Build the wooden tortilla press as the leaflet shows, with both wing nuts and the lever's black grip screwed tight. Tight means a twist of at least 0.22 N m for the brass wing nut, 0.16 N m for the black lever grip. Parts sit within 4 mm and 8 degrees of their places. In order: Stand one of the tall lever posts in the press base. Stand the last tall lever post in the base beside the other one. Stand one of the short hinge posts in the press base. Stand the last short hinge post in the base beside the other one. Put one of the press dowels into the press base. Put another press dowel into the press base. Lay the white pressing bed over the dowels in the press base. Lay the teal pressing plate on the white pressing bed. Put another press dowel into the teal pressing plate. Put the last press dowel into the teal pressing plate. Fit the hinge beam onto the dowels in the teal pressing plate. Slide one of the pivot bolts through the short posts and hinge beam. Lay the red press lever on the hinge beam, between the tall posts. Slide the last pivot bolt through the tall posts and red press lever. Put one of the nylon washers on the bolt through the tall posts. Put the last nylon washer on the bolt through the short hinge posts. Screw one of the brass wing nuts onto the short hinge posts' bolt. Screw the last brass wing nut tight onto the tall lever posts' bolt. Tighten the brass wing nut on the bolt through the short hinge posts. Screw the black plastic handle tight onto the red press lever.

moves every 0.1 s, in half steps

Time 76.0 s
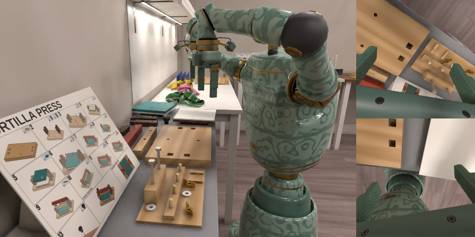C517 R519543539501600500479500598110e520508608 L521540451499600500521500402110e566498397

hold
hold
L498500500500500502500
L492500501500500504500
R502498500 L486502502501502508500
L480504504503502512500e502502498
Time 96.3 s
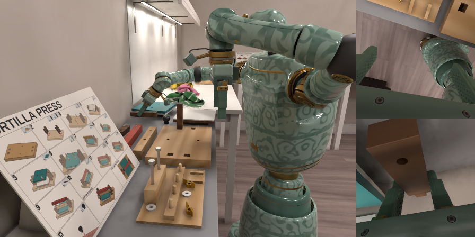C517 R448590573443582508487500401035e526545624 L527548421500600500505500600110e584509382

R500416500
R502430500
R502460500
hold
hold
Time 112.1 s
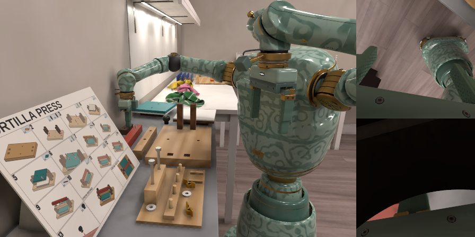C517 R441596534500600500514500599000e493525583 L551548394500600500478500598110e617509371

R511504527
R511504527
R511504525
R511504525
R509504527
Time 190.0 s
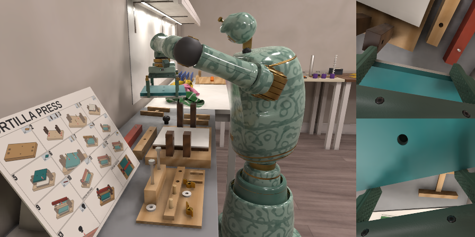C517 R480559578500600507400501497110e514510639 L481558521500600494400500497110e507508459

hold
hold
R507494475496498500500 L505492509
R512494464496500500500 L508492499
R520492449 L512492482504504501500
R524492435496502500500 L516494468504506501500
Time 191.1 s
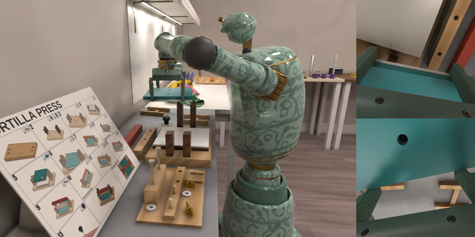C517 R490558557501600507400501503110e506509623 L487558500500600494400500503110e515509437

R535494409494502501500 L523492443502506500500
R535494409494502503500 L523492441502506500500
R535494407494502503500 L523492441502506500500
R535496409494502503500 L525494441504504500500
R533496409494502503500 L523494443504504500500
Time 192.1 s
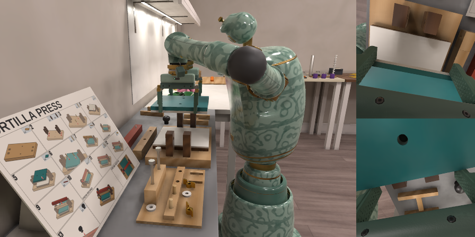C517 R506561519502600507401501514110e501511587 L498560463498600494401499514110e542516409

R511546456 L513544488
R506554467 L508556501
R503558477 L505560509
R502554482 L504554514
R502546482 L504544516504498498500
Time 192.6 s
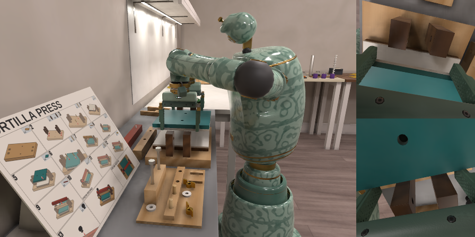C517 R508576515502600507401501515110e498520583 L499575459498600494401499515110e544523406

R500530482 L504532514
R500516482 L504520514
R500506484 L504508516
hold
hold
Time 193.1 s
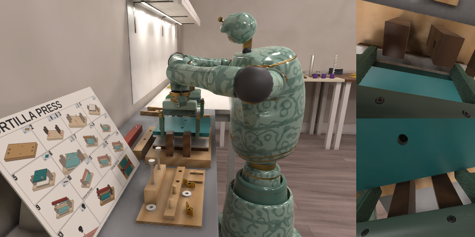C517 R508582515502600507401501515110e498524583 L499581459499600494401499515110e544526406

hold
R500496482496494502500 L504498514
R498498482500494502500 L501500512
R496504482506492501500 L501506512504496500500
R494508483510492501500 L501510512
R496510482510492501500 L501514512504496500500e493500505
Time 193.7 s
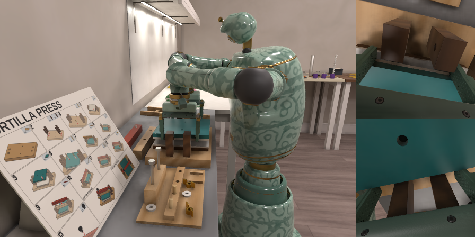C517 R507584515503599515401501514110e499523579 L499583459499600494401500514110e544527405

R496510482506494501500 L501516512
R498510482500494502500 L502514514
R500508482 L504510514
R500504482 L504504516502498500500
R500502484 L504502516
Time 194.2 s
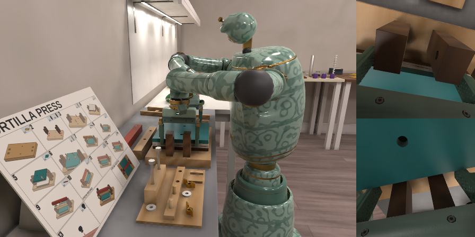C517 R507587515503598520401501513110e499524575 L499588458498600494401499513110e544528405

R501502490 L501500510
R501500494 L501498506
L500498504
R501500496
hold
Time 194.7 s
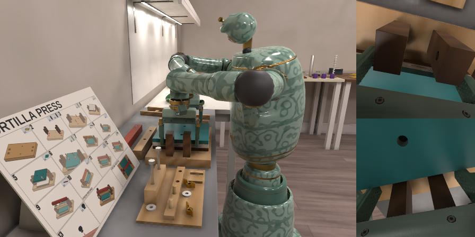C517 R507588515502598518401500513110e499524576 L499588458499600495401499513110e545528405

hold
L500498502
R502498498 L500496500
R502494498 L500492498
R502486500 L500484496
R502468502 L501468494
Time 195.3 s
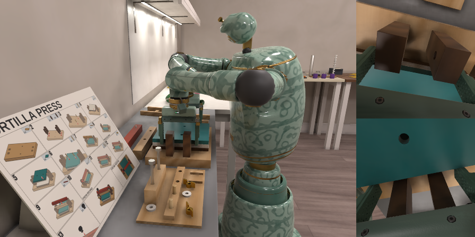C517 R507586515503598518401501511110e499524577 L499586457499600495401500512110e545528405

R502456504 L501454494
R502458504 L499456494
R500468502 L500470496
R500482500 L502484498
hold
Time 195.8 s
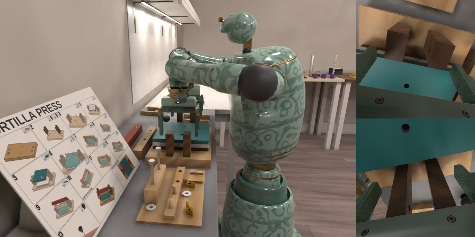C517 R507578515503598517401501511110e500518577 L499578456499600496401500512110e546525405

hold
hold
R500482500 L500482498
R500460502 L499466492500506500500
R501436506 L498458466502522500500
R500424518 L498460436502542498500
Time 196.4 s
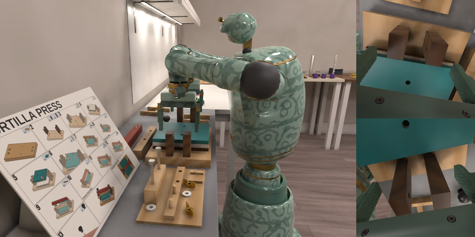C517 R507572516503598517401501511110e501513578 L499573455499600496401500516110e549523404

R498434549498500500500 L496472404501562496500
R494458585496500500500 L494486384500576496500
R490480614494500501500 L491492374500584498500
R489492626492500501500 L490494372500584498460
R492496632494500501500 L493502374500584498460
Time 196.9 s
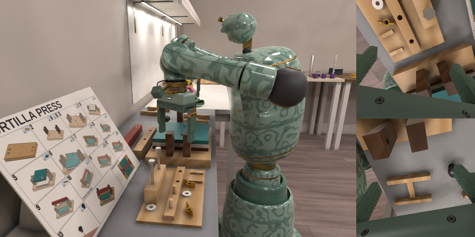C517 R505560538501599512401500511110e501508604 L497568424500600498435501576096e562527399

R492498634494500501500 L493514380500586498460
R490498632494500501500 L495538398500586500461
R490498632494500501500 L496558418500582500500
R490498634496500500500 L499562444500566500500
R490498634496500500500 L500550468500546500500
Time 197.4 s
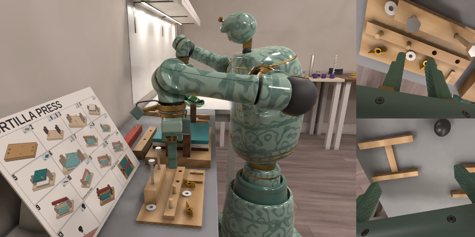C517 R503559573500600505401500510110e515512641 L496578399500600500503500600030e567532398

R490498634496500500500 L500530486498524500500
R492498628494500501500
R494500601
R495500571498502500500
R496500537
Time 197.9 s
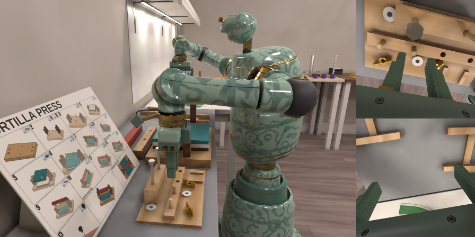C517 R501559601500600499401500511110e536519663 L496582398500600500513500599030e567532398

hold
hold
hold
hold
L502512500
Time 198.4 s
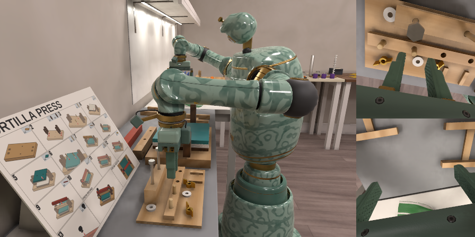C517 R501559603500600500401500511110e538519663 L496582397500600499513501599030e567532398

L504526498
L506542497502500500500
L506548497
L506542499
L504526500
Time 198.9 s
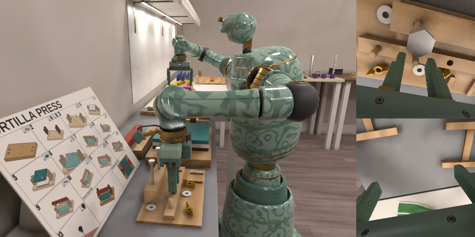C517 R500559603500600500401500511110e538519663 L497592397501600500513500599030e568535398

L502512502
hold
hold
hold
L500498500500500502470
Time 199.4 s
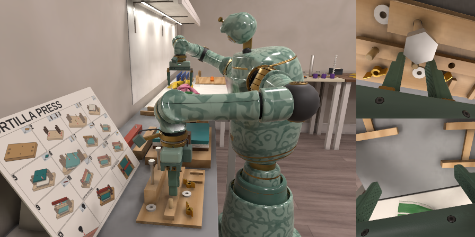C517 R500559603500600500401500511110e538519663 L497594397500600500513500599028e568535398

hold
L500500500500500500500
hold
hold
hold
L502484500
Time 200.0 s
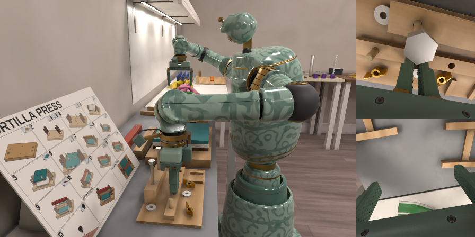C517 R501559603500600500401500511110e538519663 L497594397500600500513500599008e568535398

L502466500
L501436508
L502412518
L504398536
Re502500500 L507398556e486468504
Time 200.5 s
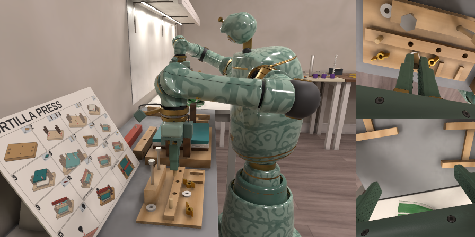C517 R500559603500600500401500511110e538519663 L497576401499600500513500599008e568533398

L508416580
L509440602
L510470616500500498500
L511488624
L512496628e463474513
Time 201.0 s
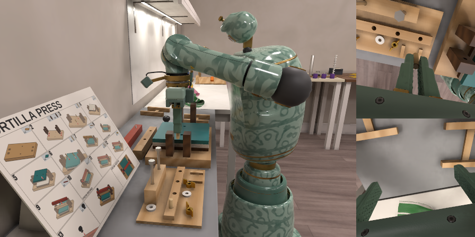C517 R500559603500600500401500511110e537519663 L499563427500600499513501599008e562526399

L514498629e452470518
L512500630e444466523
L512502630
L514500629
L514502627
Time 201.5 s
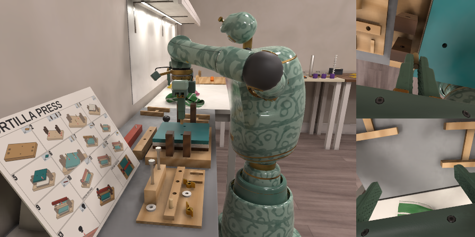C517 R501559603500600500401500511110e537519663 L501563461500600499513501599008e547517406

L512506628
L511512626
L513530619
L511548605
L508552578
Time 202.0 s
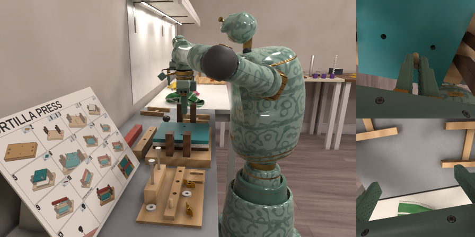C517 R501559603500600500401500511110e537519663 L504569492500600499513501599008e524515423

L506544550e464516533
L505526524
R502498500
hold
hold
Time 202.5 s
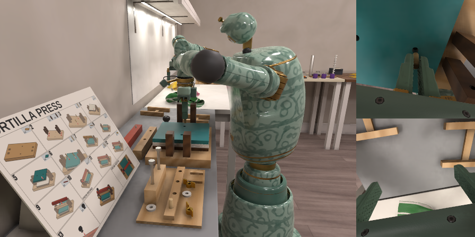C517 R501559603500600500401500511110e537520663 L504575498500600500513500599008e519517428

L500506500
L498512498
L498514498
L498514498502500502500
L500510500
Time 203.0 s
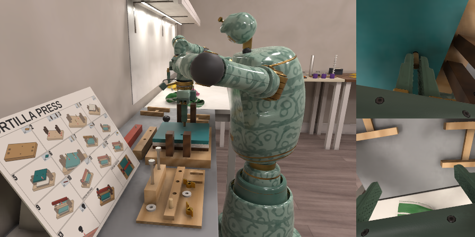C517 R500559603500600500401500511110e537520663 L504578498499600501513499599008e519519428

L500506500
hold
hold
hold
L502504500
L502510500500500500517
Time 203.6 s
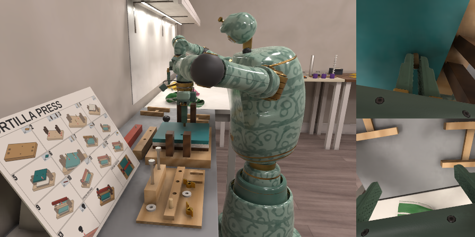C517 R501559603500600500401500511110e537520663 L504579498499600501513499599008e519520427

L502512500
L500510500
L500506500
hold
hold
L502492500
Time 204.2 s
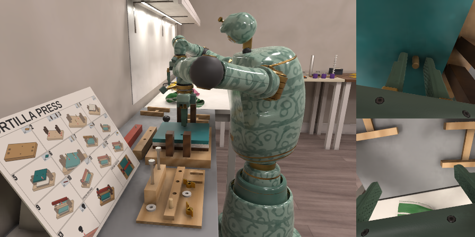C517 R500559603500600500401500511110e537520663 L504581498499600501513499599025e518521427

L501476496
L500456486500500500504
L497444458
L493440428
L492456400
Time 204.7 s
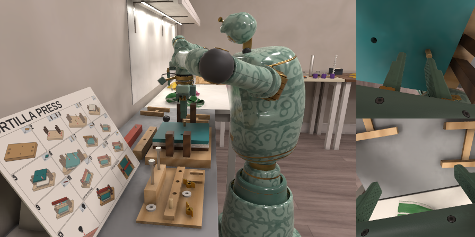C517 R500559603500600500401500511110e537520663 L503570490499600501513499599029e526516421

L490478384
L489492376
L489496374
L491498374
L490500372
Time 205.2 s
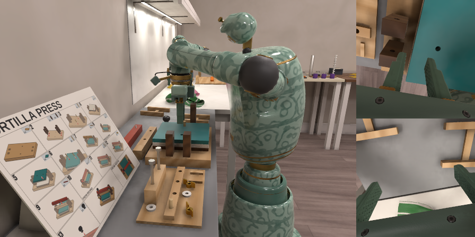C517 R501559603500600500401500511110e537520663 L500567458499600502513498599029e549521404

L489500374
L488500372
L489500374
L489500374496500499500
L488500372
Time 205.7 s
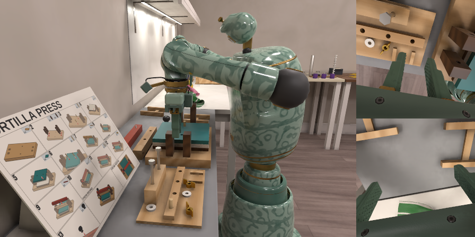C517 R501559603500600500401500511110e537520663 L497567425500600502513498599029e563528399

L488502372
L489510376
L489522378e504502501
L491544390e500504502
L492562402e494506501
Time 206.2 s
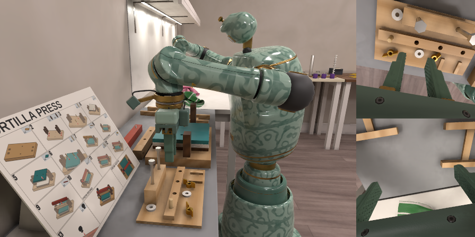C517 R501559603500600500401500511110e538519663 L494572393500600501513499599029e565529399

L495562428e494508501
L497546456
L500524480
hold
L500502498
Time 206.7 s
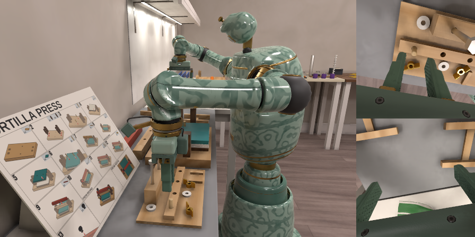C517 R501559603500600500401500511110e537519663 L494582382501600501513499599029e563531399

hold
L500500500
hold
L502512500
L504526500
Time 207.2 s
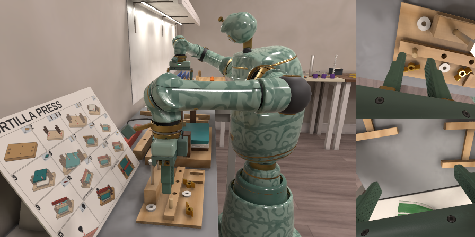C517 R501559603500600500401500511110e537519663 L494584382501600500513500599029e563531399

L508542499
L508550499
L506544499500498502500
L502528500
L502512500
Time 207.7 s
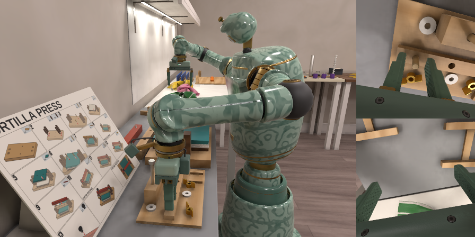C517 R501559603500600500401500511110e537519663 L495594382500600500512500599029e565534398

hold
hold
L500498500
L500498500500500500470
hold
hold
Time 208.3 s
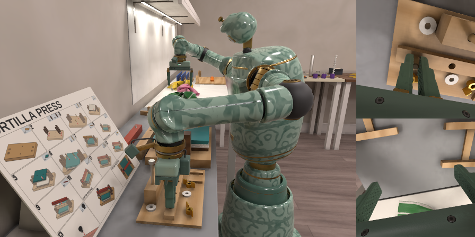C517 R501559603500600500401500511110e537519663 L495594382500600500512500599008e565534398

hold
hold
hold
L500484500
L500464502
L501432508
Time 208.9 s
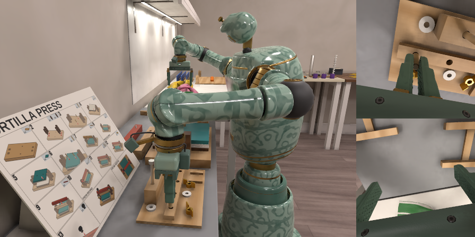C517 R500559603500600500401500511110e537519663 L495589382500600500512500599008e565533398

L504408518
L505394538
L505396558
L508418584
L511446605
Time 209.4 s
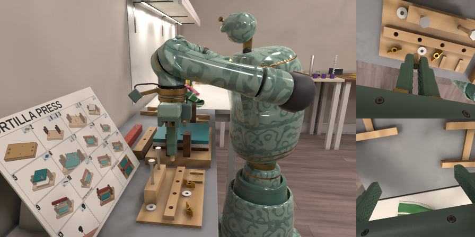C517 R501559603500600500401500511110e537519663 L496565397499600500512501599008e566529398

Re502500500 L511472622500502498500e496484502
L512490630
L512498631502500498500
L512502633
L512502631
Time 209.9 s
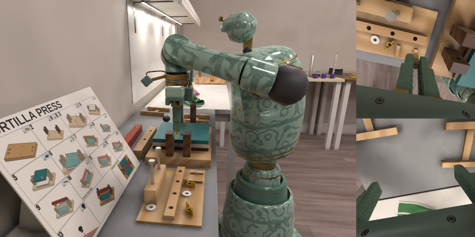C517 R500559603500600500401500511110e537519663 L498563431500600499513501599008e562525400

L512502633e452472518
L512504633
L512508631
L513528623
L511548607
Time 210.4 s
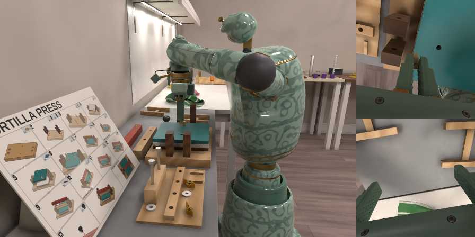C517 R501559603500600500401500511110e537519663 L501567464500600499513501599008e545519406

L508552580
L506544552
L505526526
hold
hold
L500500500
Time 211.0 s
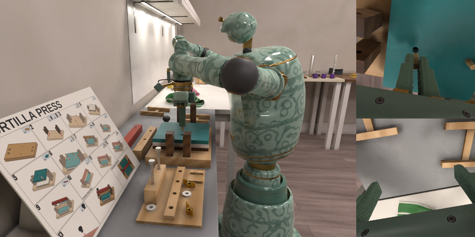C517 R501559603500600500401500511110e537520663 L502574473500600500513500599008e537521411

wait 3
L502500500
hold
L500500500
hold
hold
L500506498
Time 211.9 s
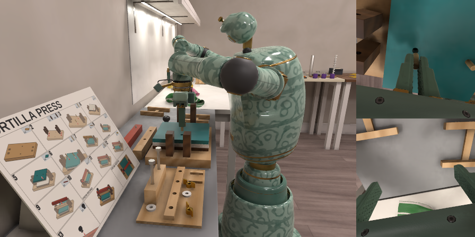C517 R500559603500600500401500511110e537520663 L501575473500600500513500599008e536522411

L498514498
L498516498502500502500
L500514500
L500510500
L500508500
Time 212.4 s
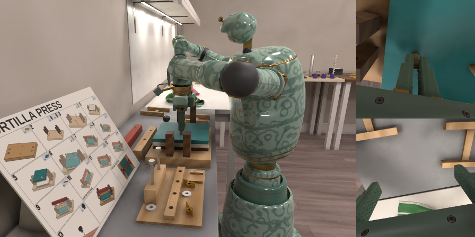C517 R501559603500600500401500511110e537520663 L501578473499600501513499599008e537524410

hold
hold
L500504500
L500506500
L500508500
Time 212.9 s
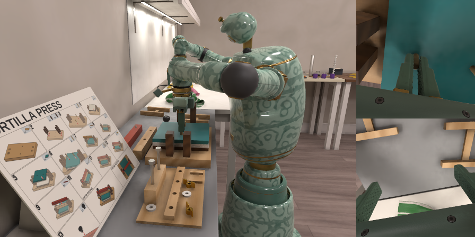C517 R501559603500600500401500511110e537520663 L501579473499600501513499599008e537524410

L500510502
L500510502e498494502
L502506500e500494502
hold
hold
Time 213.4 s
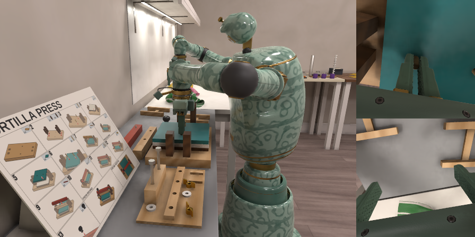C517 R501559603500600500401500511110e537520663 L501581473499600501513499599008e537524410

hold
L500500500
hold
L500500500500500500517
hold
hold
L502498500
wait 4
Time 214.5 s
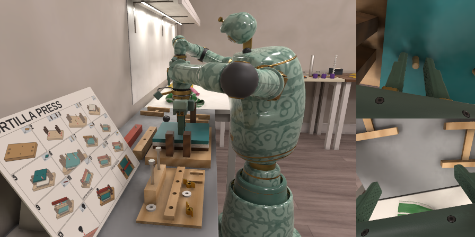C517 R500559603500600500401500511110e537520663 L501581473499600501513499599025e537524410

L500492500
L498478500500502500500
L488470503500514500524
L472468505500534500500
L454476506500554500500
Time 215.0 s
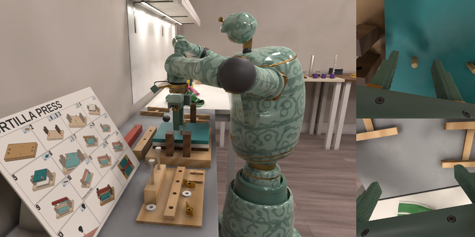C517 R501559603500600500401500511110e537520663 L497575474499600501529499596049e535521412

L440490507500572500500
L433502508500580500500
L431508509500584500500
L431508509500584502500
L429508509500584502500
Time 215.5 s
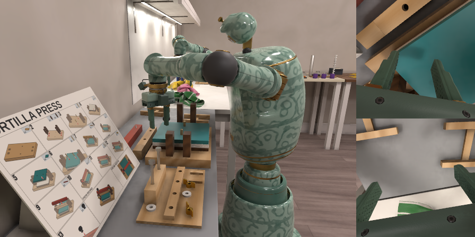C517 R500559603500600500401500511110e537520663 L479576476500600501586499551049e526518420

L429508509500582502500
L431508509500582502500
L440508507500572502500
L456506505500554502500
L474504503500532502500
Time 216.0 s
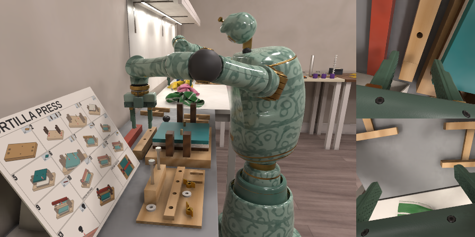C517 R500559603500600500401500511110e537520663 L463578478500600500600500491049e517517430

L490500501500514500500
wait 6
L502498500
hold
hold
hold
